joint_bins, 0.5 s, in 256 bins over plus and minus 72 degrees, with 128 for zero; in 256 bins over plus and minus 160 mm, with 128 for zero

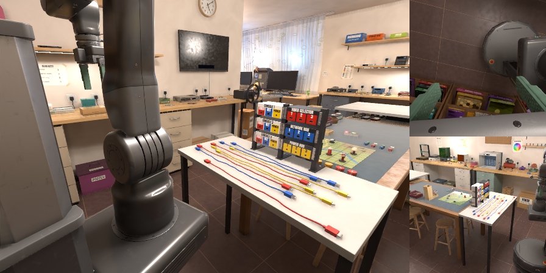R joints -87 2 92 0 86 87, 144 318 361, 0 0 -100, 0 -100 0, 110. Torso joints 448. Base. Camera -196 -368 399, 78 55 -30, 58 -82 0

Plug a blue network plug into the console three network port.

128 128 128 128 128 128 255 92 128 128 128
